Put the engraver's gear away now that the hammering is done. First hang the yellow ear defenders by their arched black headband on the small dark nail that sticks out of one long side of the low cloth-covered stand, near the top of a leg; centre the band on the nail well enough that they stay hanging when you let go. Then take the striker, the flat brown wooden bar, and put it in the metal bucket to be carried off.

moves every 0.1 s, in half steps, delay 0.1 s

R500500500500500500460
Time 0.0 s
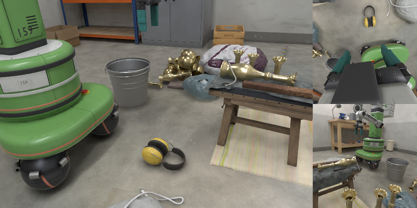C528 R491544480500600500461500408094e427505529

R508516494500504500460
R523542483500508503460
R537566476501514504500
R543580471501518504500
R543588471502522506500
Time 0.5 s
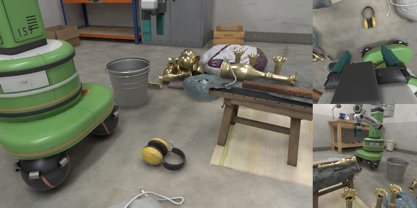C528 R496554477497600500454499411094e432509528

R543592471500524507500
R540594473500526507460
R538594474500528507468
R537594473500528507500
R535594474500526507500e561524478
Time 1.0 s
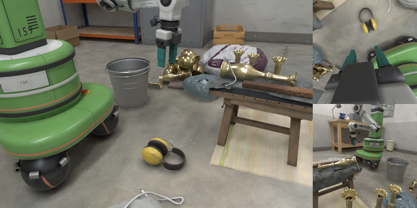C528 R507579470490599502435495424054e449517524

R535596477499524506500e558524475
R533596478499524506500
R532598479501524504500
R532598479501522504500
R530598480501520504500
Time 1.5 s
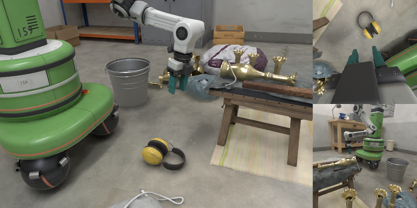C528 R516605463484599505420491441044e465525516

R530598480501518504500
R529596481501516504500
R527594483500514503500
R524584485501512502500
R521570487500508500500
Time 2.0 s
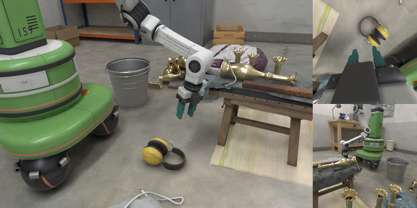C528 R523631459481598508412487453044e477534501

R513544491500504500500
R506518498
hold
hold
hold
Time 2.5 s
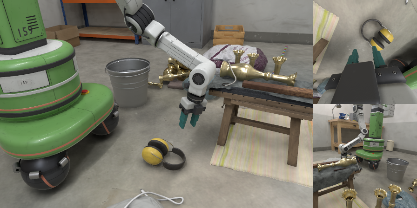C528 R525639457480598509411486456044e481537494

hold
hold
R502498499
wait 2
R501500502
R501506502
R500518500e505514504
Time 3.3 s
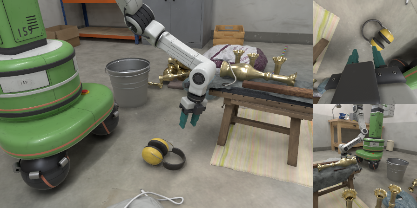C528 R526639457480598509411486456044e481537494

R499534498e504532505
R500548500e501546502
R502552499e499548496
R500550500e500546497
R500544500e498544501
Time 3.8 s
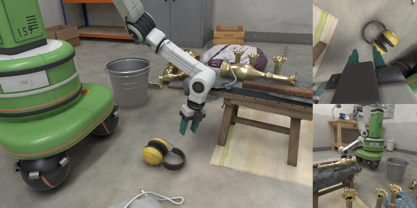C528 R526649457481598509411486456044e482545493

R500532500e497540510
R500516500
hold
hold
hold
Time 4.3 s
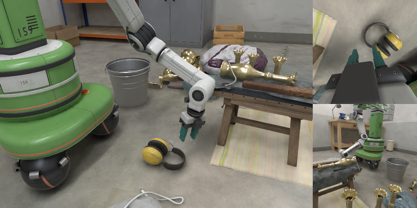C528 R526656457481598509411487456044e482553494

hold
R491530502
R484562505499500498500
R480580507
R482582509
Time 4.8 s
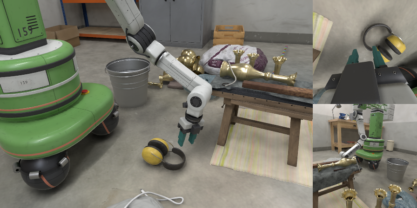C528 R524664458481598509411487456044e481554491

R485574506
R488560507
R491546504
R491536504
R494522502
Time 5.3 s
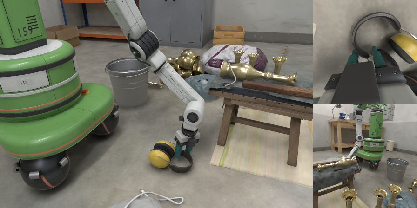C528 R520681459481598509411486456044e485558478

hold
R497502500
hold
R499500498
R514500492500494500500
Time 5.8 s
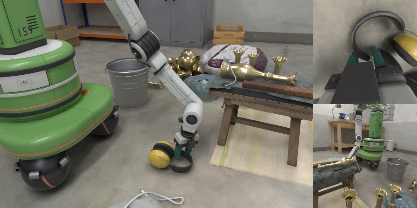C528 R520682460482598509411487456045e486559476

R529500486498488501500
R535498487500488500500
R531498487500490500500
R518498491500494500500
hold
